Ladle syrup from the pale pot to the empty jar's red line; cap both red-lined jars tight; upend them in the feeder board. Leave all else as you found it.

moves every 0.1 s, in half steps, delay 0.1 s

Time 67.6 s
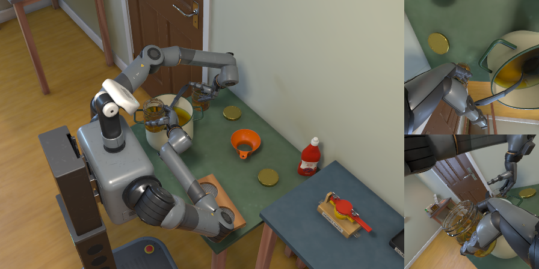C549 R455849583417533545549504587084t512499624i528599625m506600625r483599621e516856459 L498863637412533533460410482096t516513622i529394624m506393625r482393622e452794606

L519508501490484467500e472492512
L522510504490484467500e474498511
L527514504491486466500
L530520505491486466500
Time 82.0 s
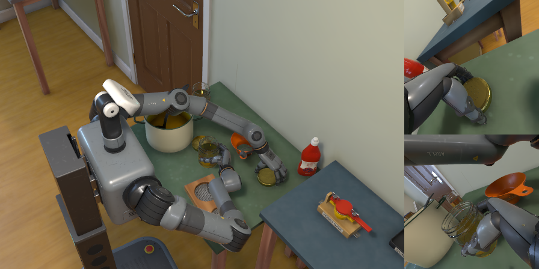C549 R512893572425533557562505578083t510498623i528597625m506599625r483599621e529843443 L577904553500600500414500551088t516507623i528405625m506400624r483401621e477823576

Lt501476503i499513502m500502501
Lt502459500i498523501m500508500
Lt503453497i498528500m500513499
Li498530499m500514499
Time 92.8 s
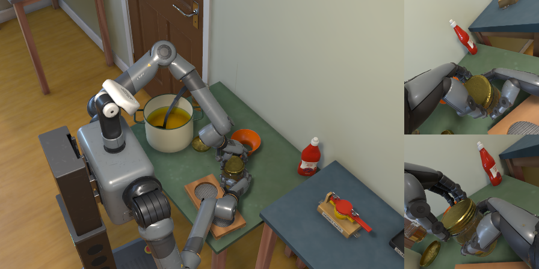C549 R535894545468533589595506532083t511500624i528598624m506600624r483599620e482871417 L537878549498600500407498463081t523500625i528401624m506403625r483409621e467773588

hold
hold
hold
R499500498t501528500i499484502m500491501r501495501 Lt498472500i498520502m500508500
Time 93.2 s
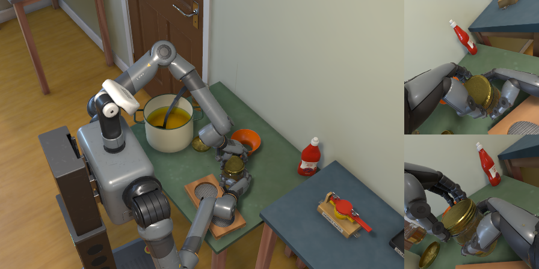C549 R536894545469534589595507530083t510499624i528598625m506600624r483599620e480872418 L537878549498600500407499464081t522500625i528401624m506403625r483409621e467773588

R499500498t500505501i500497501m500499501r500499500 Lt500495501i500503501m500501500
Rt500499500i500501500m500501500r500501500 Lt500501500i500499500m500499500r500499500
Rt500499500i500501500m500501499r500502500 Lt499501500i500498500m500498500r500498500
Rt500499500i500501500m500502499r500502500 Lt499500500i500498500m500497500r500497500
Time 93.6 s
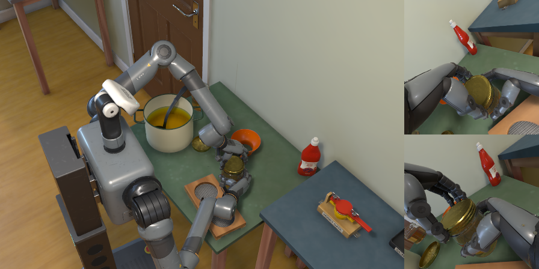C549 R536894545469534589595506531087t510497623i528599624m506601625r483600620e481871417 L537878549498600500407499464085t523503624i528400624m506403625r483408621e467773588

Rt500499500i500502500m500503500r500503500 Lt499501500i500498500m500497500r500497500
Rt502493499i501506499m500505500r499506500 Lt498506499i501494499m500493500r499490500
Rt504493499i501506499 Lt496509498m500493500r499490500
Rt505494499 Lt496507498
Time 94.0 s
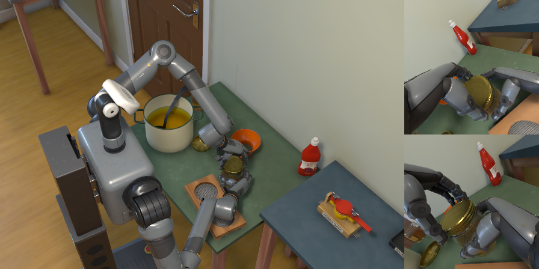C549 R536894545468533589595506532094t510494623i529604624m506605624r482604620e482871417 L537878549498600500406498465093t522506624i529396624m506398625r483403621e467773588

Rt504497499i500499500 Lt497503499i500501500r500495500
Ri500499500r500500501
Rt502499500 Lt499500500
hold
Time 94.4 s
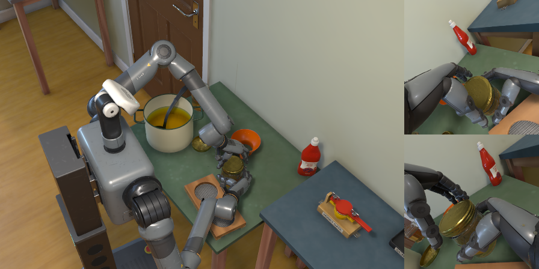C549 R536894545468533589595506532096t516488622i529604624m506607624r482608621e482871417 L537878549498600500406498465096t518513622i529394623m506393625r482394621e467773588

Rr500499500
Ri500504498
Ri501505498
Ri501506498
